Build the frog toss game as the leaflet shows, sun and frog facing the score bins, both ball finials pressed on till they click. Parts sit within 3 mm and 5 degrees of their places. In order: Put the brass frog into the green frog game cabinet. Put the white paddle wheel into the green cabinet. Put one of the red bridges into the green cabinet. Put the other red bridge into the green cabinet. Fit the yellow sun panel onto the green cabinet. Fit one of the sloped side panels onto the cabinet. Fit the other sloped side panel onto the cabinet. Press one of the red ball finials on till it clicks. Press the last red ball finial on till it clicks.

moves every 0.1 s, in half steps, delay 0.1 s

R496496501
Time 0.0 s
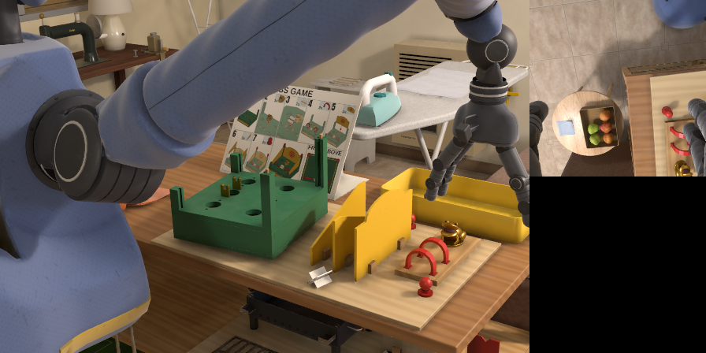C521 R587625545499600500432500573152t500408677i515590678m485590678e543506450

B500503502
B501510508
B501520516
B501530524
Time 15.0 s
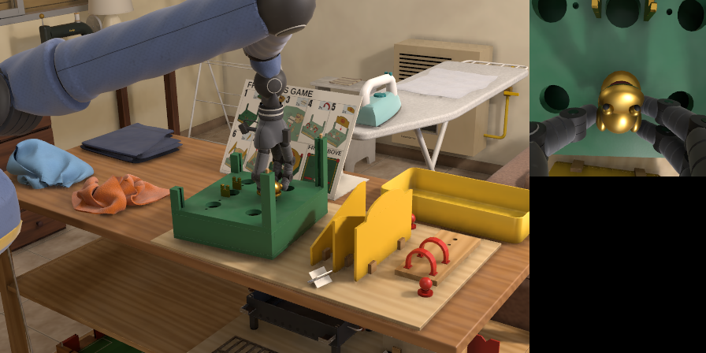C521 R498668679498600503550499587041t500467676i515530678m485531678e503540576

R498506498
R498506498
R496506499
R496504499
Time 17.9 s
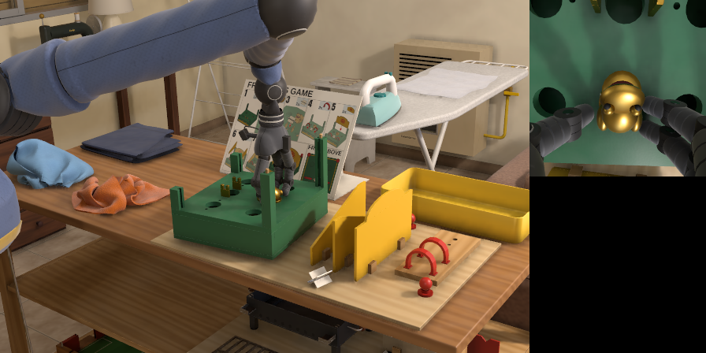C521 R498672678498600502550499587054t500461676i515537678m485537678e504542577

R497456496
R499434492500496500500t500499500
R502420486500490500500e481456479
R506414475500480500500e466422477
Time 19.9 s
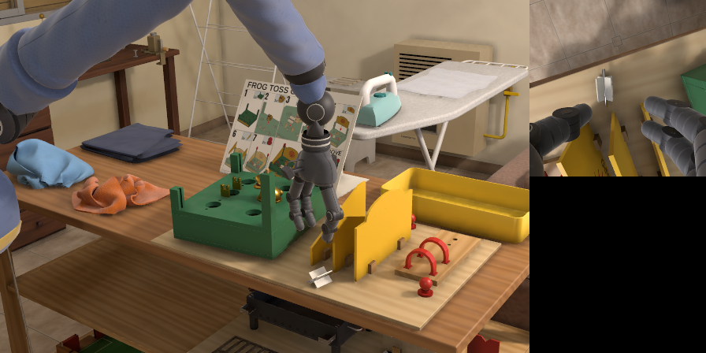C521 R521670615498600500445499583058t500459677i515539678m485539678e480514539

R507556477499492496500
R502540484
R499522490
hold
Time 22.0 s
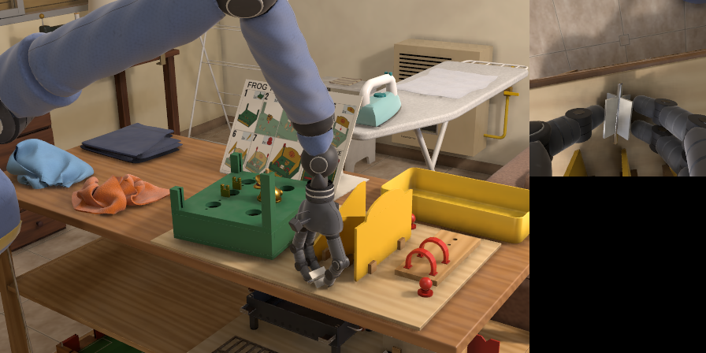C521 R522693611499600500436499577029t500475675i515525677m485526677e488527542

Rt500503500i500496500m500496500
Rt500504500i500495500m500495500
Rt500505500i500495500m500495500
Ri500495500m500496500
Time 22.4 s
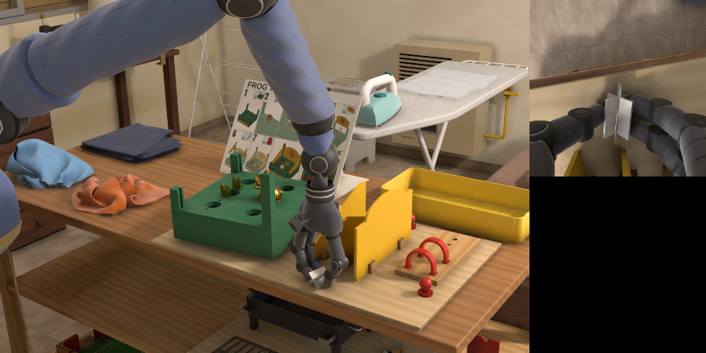C521 R522693611499600500436499577023t500476676i515521678m485523678e488527542

Rt500504500i500495500m500495500
Rt500505500i500495500m500496500
Ri500495500m500496500
Rt500499500i500500499m500499500
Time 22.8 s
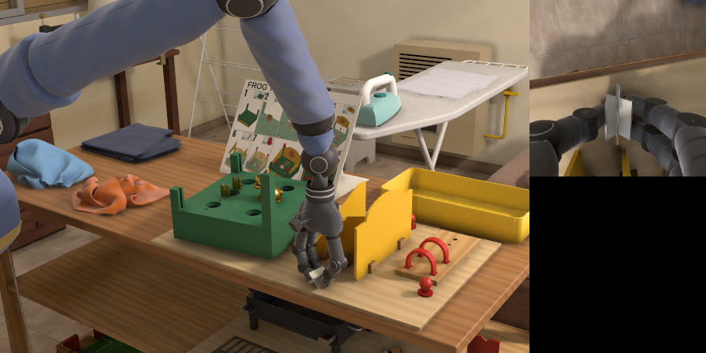C521 R522693611499600500436499577013t500481677i515516678m485517678e488527542

Rt500505498i500495498m500497499
Ri500496498
Rt500506498i500495499m500496499
Rt500506498i500494498m500495498
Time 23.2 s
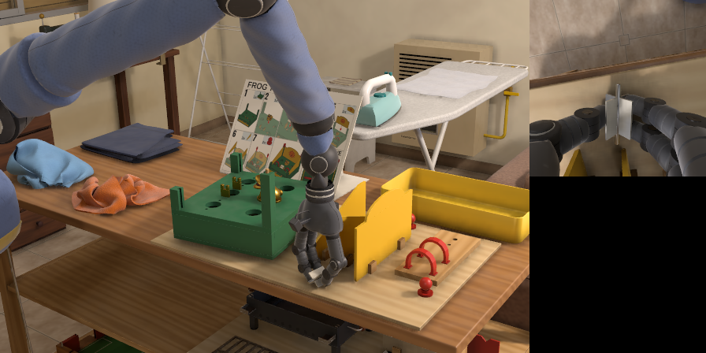C521 R522693611499600500436499577011t500482676i515515678m485516678e488527542

Rt500507498
Ri500493498m500494498
Rt500508497i500492497
R498486500
R498470500t500509496i500491496m500492497
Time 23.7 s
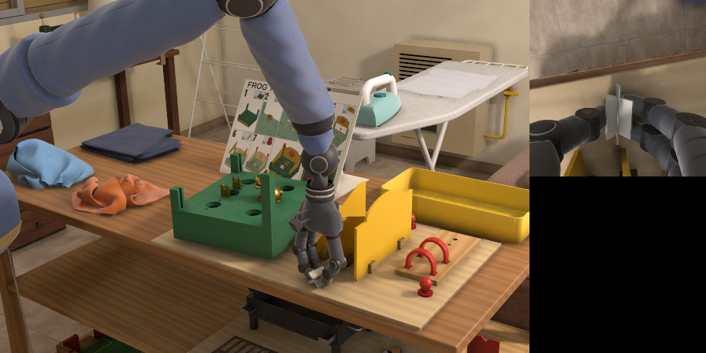C521 R522693611499600500436499577010t500483676i515515678m485516678e488527542

R498446500
R498426498t500510496i500490497m500491497e475456498
R500404498
R496388501t500512495i500489496m500491496
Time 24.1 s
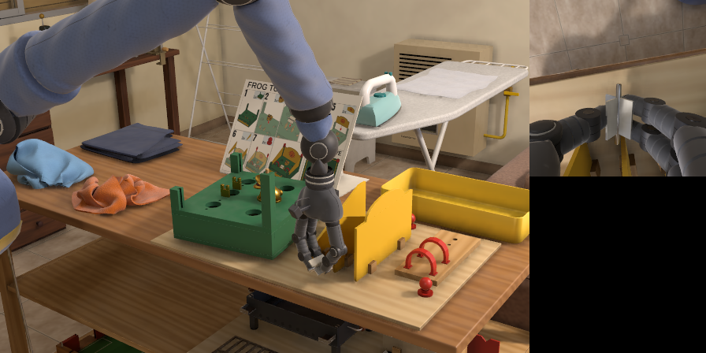C521 R522683611499600500436499577009t500484676i515515678m485516678e484520540

R493378509500498502500
R488374516500494502500t500513495i500488496m500490496
R480378531501492504500
R470386547501492504500t500514494i500487495m500488496
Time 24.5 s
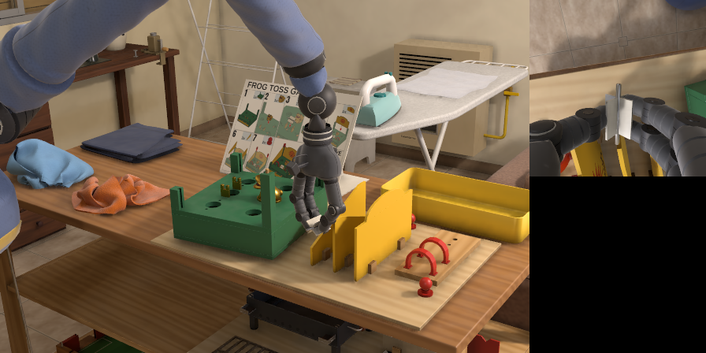C521 R521659613499600501435499576009t500484676i515514678m485515678e473506537

R459400565503490506500
R451412578503488506500t500516493i500486494m500487495
R444430587503490506500e499480536
R439446596503490506500t500517492i500485493m500486494
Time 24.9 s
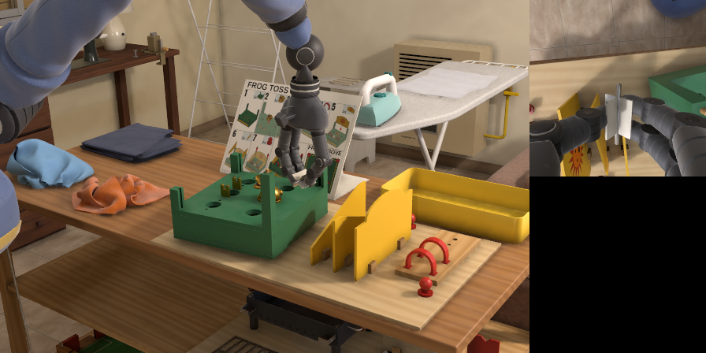C521 R514638625497600502430497571008t500484676i515514678m485515678e467497539

R432466603503490506500
R431480607503488506500t500518492i500484493m500485494
R433498607503488506500
R430514605503490506500t500519491i500482492m500484493e547522574
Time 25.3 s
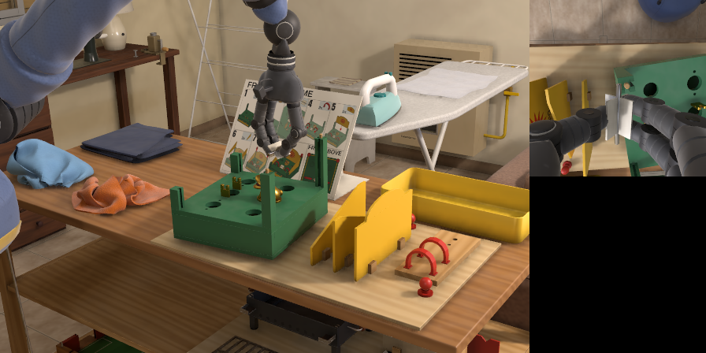C521 R501630646494600502425494565008t500484675i515514678m485515678e470495549

R432530603503490506500e550530580
R433540599503490506500t500521491i500481492m500483493e551536584
R438552590505490505500e550542582
R445558583505490505500t500522490i500480491m500482492e550548578
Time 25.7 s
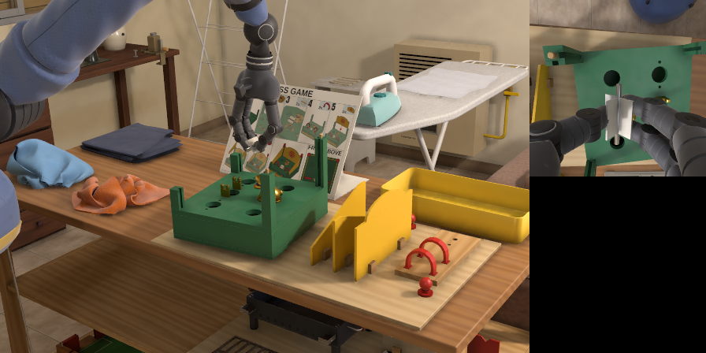C521 R487636668491600502420491560007t500485675i515514678m485515678e479499567

R452564572505492505500e553562571
R457570565505492505500t500523489i500479490m500480491e549562570
R460570556505494503500e542560567
R466566547502496502500t500524488i500478490e539560557
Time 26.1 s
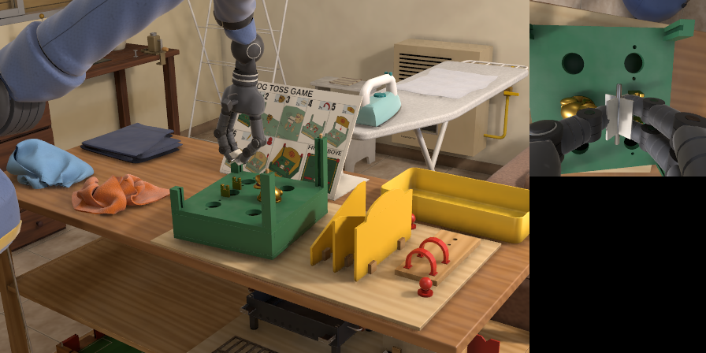C521 R477649684487599502417488554007t500485675i515514678m485515678e488508585

R473558538i500477489m500479490e530552550
R481544525e519534536
R486528514e511522523
R493512505e509514507
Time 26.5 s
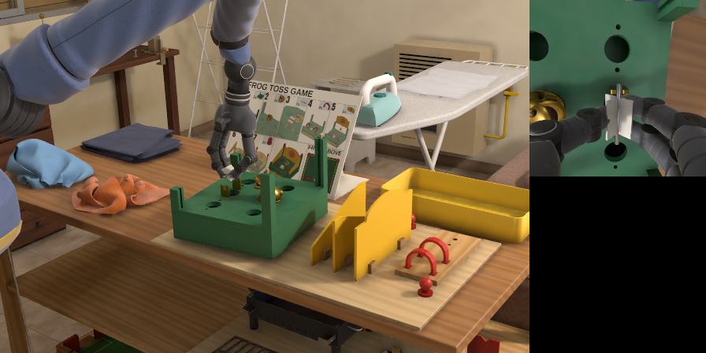C521 R472662692486599502416487552007t500485675i515514678m485515678e493516597

R496502501e506510499
Re505508495
R498498498502500500500
R498496500
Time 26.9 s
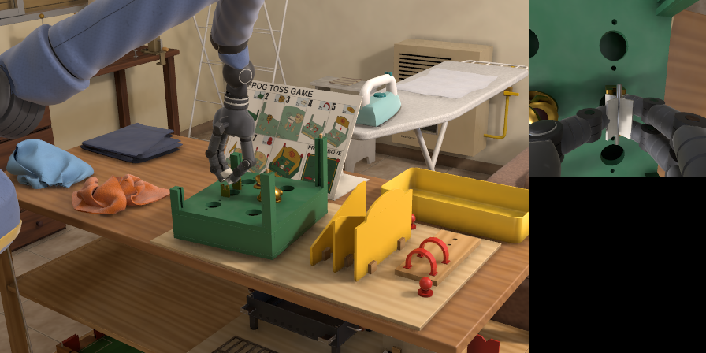C521 R471664693486599503416487552007t500485675i515514678m485515678e494517598

hold
R498498500502498498500
R498502500503496495500
hold
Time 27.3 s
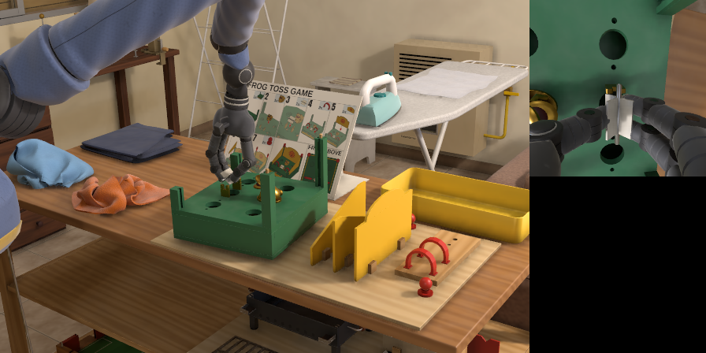C521 R471664693487599504416487552007t500485675i515514678m485515678e494517598

R500498500
hold
hold
hold
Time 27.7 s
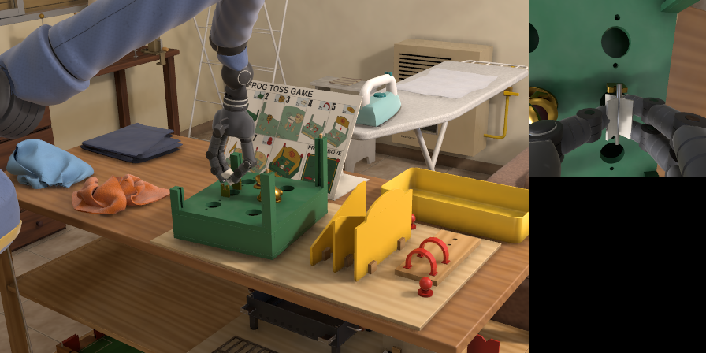C521 R472664693488599505415487551007t500485675i515514678m485515678e494518598

R496498499
R498502498502500500500
R498506498
R498508498
R498508500
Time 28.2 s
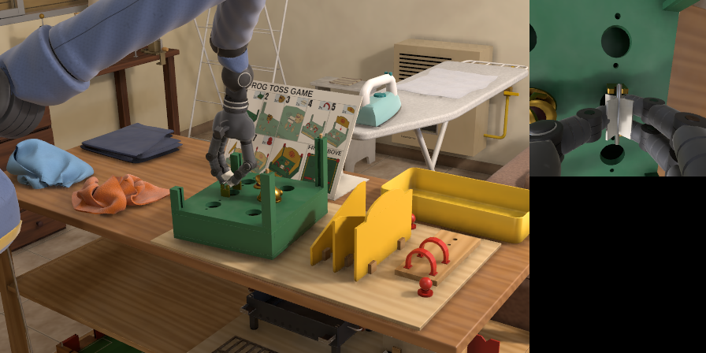C521 R472666693488599506415487551007t500485675i515514678m485515678e494518597

R498508500
R498508498
R498508498
R498508498
